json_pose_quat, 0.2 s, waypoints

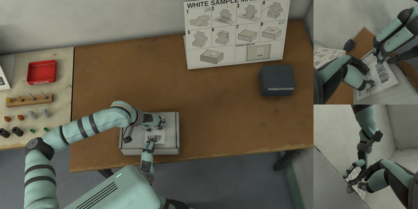R 380 -18 116, 84 -30 -45, 45 -8 89, 13, tips 13 26 105, 18 52 105, 4 52 105. L 447 -23 96, 1 -1 -100, -22 98 -1, 26, tips 12 -20 105, 18 -59 105, 3 -59 105. Base. Camera 23 -119 1189, 43 7 -90, -3 -100 -9
{"right": {"position": [0.380, -0.018, 0.116], "rotation": [0.442, 0.676, 0.517, 0.284], "gripper": 0.013, "thumb": [0.013, 0.026, 0.105], "index": [0.018, 0.052, 0.105], "middle": [0.004, 0.052, 0.105]}, "left": {"position": [0.447, -0.023, 0.096], "rotation": [0.003, -0.111, 0.994, -0.005], "gripper": 0.026, "thumb": [0.012, -0.020, 0.105], "index": [0.018, -0.059, 0.105], "middle": [0.003, -0.059, 0.105]}, "base": [0.000, 0.000, 0.000]}

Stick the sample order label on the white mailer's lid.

{"right": {"position": [0.381, -0.018, 0.116], "thumb": [0.013, 0.027, 0.105], "index": [0.018, 0.052, 0.106], "middle": [0.004, 0.052, 0.106]}, "left": {"position": [0.447, -0.022, 0.086], "rotation": [0.001, -0.111, 0.994, -0.007], "gripper": 0.027, "thumb": [0.014, -0.020, 0.105], "middle": [0.003, -0.059, 0.106]}}
